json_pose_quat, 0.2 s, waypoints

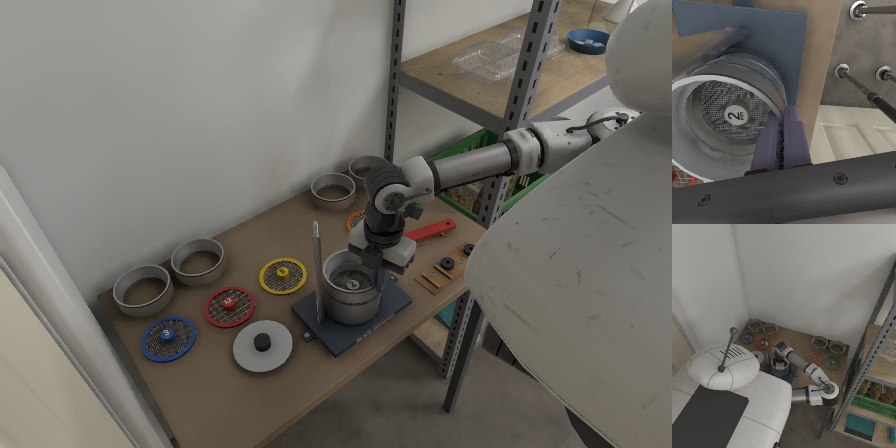R 536 -21 110, -2 5 -100, -95 -32 0, 3. Base. Camera 120 394 809, 58 -44 -68, -62 -79 -2
{"arm": {"position": [0.536, -0.021, 0.110], "rotation": [0.015, -0.813, 0.582, 0.021], "gripper": 0.003}, "base": [0.000, 0.000, 0.000]}

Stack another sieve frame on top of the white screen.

{"arm": {"position": [0.535, -0.020, 0.109], "gripper": 0.000}}
